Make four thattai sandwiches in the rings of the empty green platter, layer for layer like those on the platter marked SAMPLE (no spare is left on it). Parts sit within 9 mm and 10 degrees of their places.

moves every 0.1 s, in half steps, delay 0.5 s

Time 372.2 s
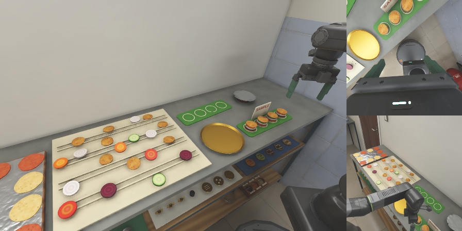C536 R636584401500600500600500493110e657502314

hold
B500503503
B499510510
B497521520
B494532530
B493541539
B491548546
B490555553
B489560558
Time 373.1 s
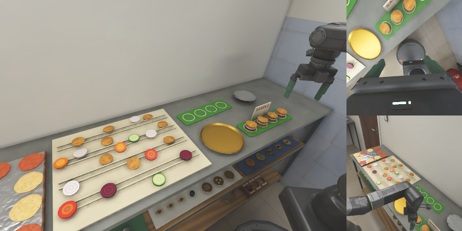C536 R630584400500600500600500496110e652502314

B488564562
B487565564
B487565564
B488564562
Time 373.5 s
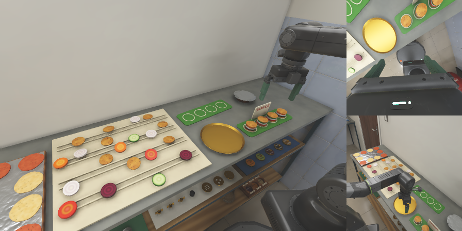C536 R596584393500600500600500509110e631502311

B488561559
B489556555
B491550548
B493543541
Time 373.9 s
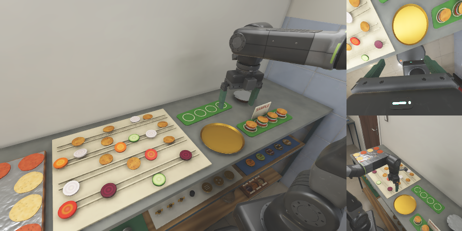C536 R551584376500600500596500528110e601502302

B494534533
B496524523
B498513513
hold
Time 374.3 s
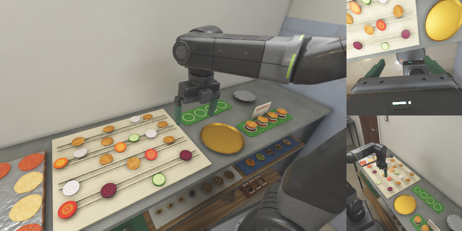C536 R516584354500600500590500544110e578502290

hold
hold
hold
hold
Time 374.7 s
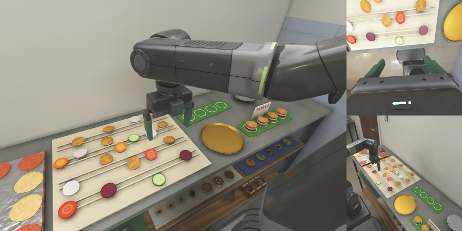C536 R501584343500600500586500551110e568502283

hold
hold
R492508503502500500460
R483518509502500502460
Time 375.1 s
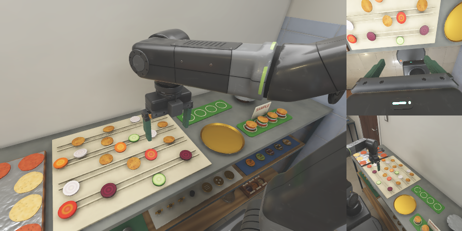C536 R501584343500600500586500551110e568502283

R468532515504500501460
R458546519507500503464
R449556522507500503500
R447560524505500503500
R447564524505500503500
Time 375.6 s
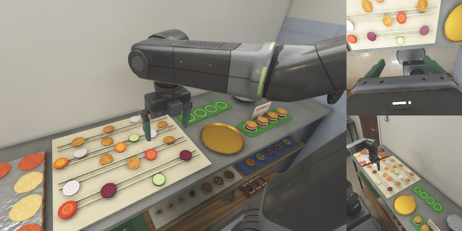C536 R500585343500600501586500550110e566502284

R449564522507500503500
R453566521507500503500
R455568521507500503500
R456570519507500503500
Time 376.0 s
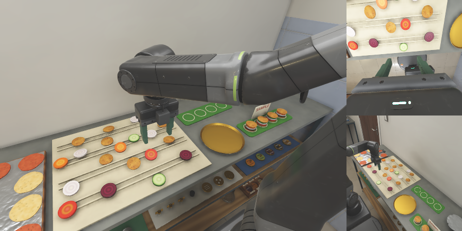C536 R490595348498600505586499550067e555502291

R460570516507500503500
R464572516507500503500
R468574515507500503500
R476566512505500503500
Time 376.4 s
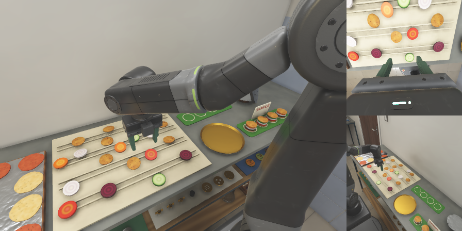C536 R479610353497600509586498550067e540505298

R483552509505500503500
R493534505
R498518500
R500506500
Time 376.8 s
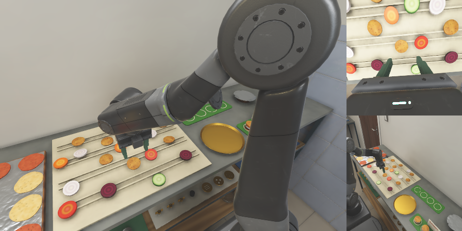C536 R470626356495599513586497550067e526510304

hold
hold
hold
hold
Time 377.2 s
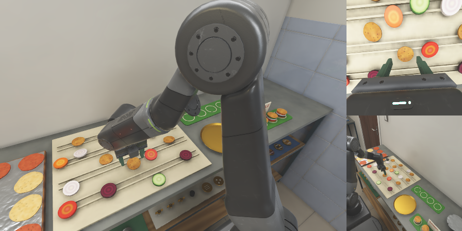C536 R467637358494599516587497550067e519513307

hold
R504498499
hold
hold
R502498500
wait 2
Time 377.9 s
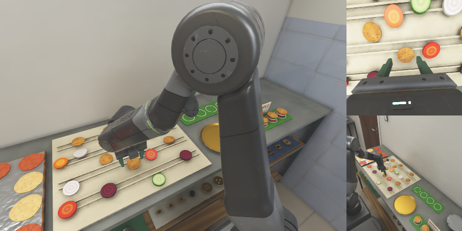C536 R467637358494599516587497550067e519513308

R505504503
R507512507498498502500
R507516507
R505518505498500502497
R503518504498500502496
R500518502
R500514500500500502500
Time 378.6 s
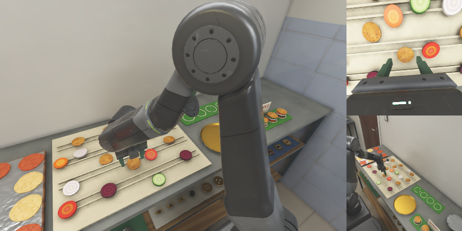C536 R467638359494599516586498550067e519513308

R500510500
R502506502500500500497
hold
R502500500500500500497
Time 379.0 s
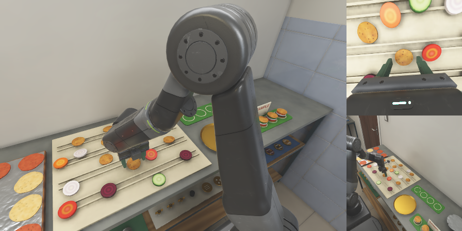C536 R468642360492599514586500551067e516515311

hold
R502500498500500500497
hold
R502498500500500500497
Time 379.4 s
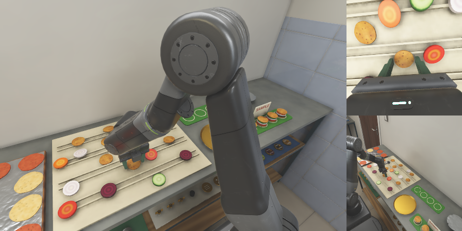C536 R467644360492599514586500551060e515515311

hold
R502494500
R502488498500500502496
R506478499500500500509
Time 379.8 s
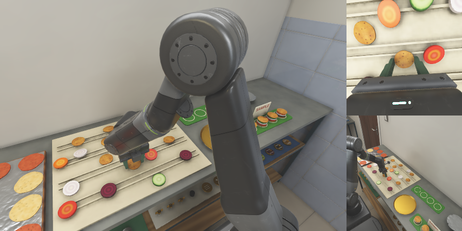C536 R467644360492599514586500551055e515515311

R509464505
R519456519498500500500
R538458539498500498500
R556466560498500498500
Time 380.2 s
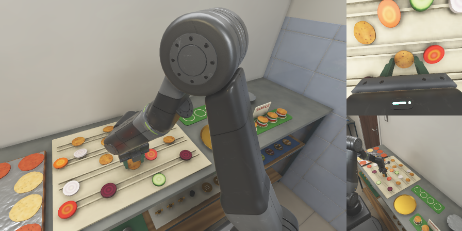C536 R467644360492599514586500551054e516515311

R568478572498500498500
R573486580498500498500
R575492581498500498500
R575498579497500496500
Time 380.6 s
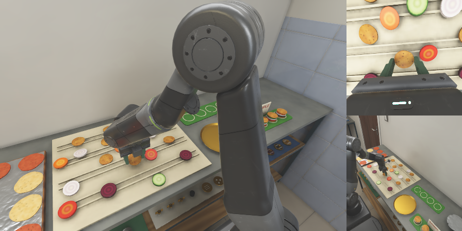C536 R470636363492599513586500551054e523512310

R575498579497500496500
R575500579
R575500581498500498500
R573500580
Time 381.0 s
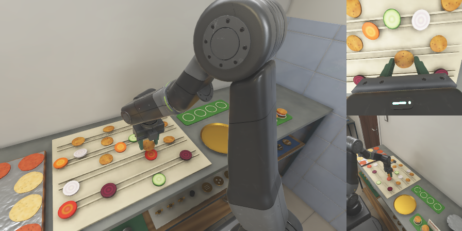C536 R483632377492599511586501551054e528511315

R573498580498500498500
R575498579497500496500
R575498579
R573498580500502498500
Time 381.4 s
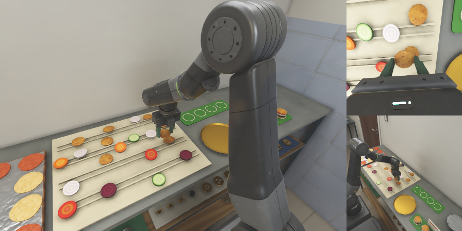C536 R501632397494599509586501551054e533514328

R573498578498502498500
R573500580497500496500
R573500580
R573500578498500498500
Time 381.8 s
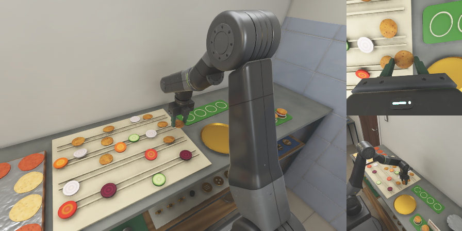C536 R515632413495600506586501551054e536518337

R575498577498500498500
R573504580
R573508580499500496500
R570516574497500496500
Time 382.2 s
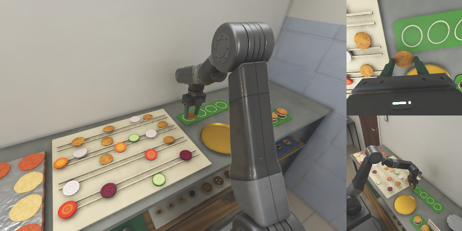C536 R531632431497600504586501551054e541524350

R563524569498500498500
R551530557
R539532541500500498500
R524526525
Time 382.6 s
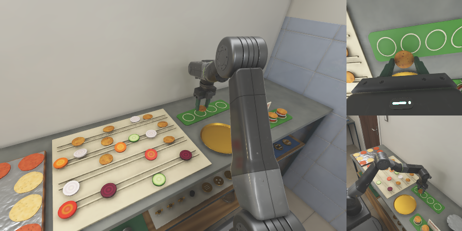C536 R549633451498600502586501551054e549538367

R512518512
R505508503
R502502500
hold
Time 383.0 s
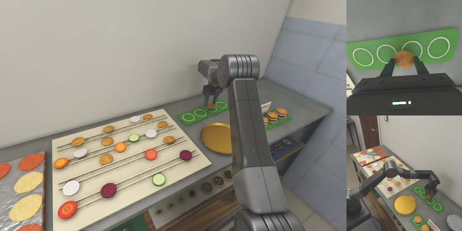C536 R562639466499600500586501551054e554552378

hold
hold
hold
hold
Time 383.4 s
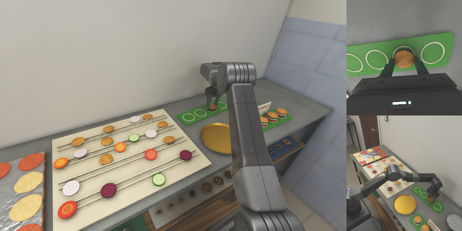C536 R565642468500600500586500551054e555556380

R497498496
R495498495
hold
R500496498
hold
R500500498
R499508496
R501516496
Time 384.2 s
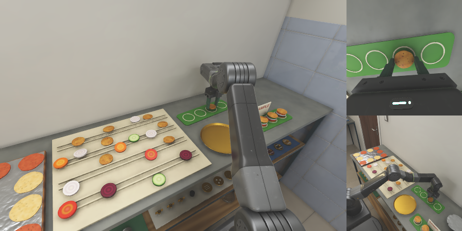C536 R564643468500600500586500551054e555555380

R501516496
R499510496500502500513
hold
R500500498500500500500
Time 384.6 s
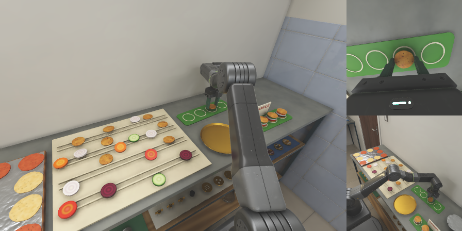C536 R564643468500600500586500551054e555556380

hold
hold
hold
R499488496
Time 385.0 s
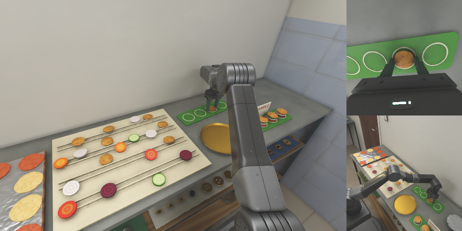C536 R565646468500600500586500550054e555556381

R497478496
R489460496500498500500
R476448492500496500495
R449448482500494498500
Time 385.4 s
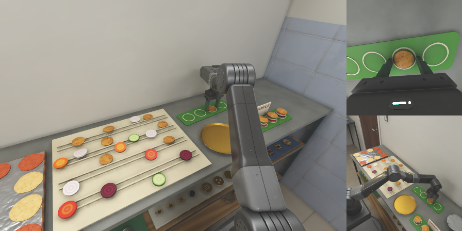C536 R565646468500600500586500551067e555557381

R423456473498494498500
R406468470498492498500
R402480469498492500500
R400492467498492500500
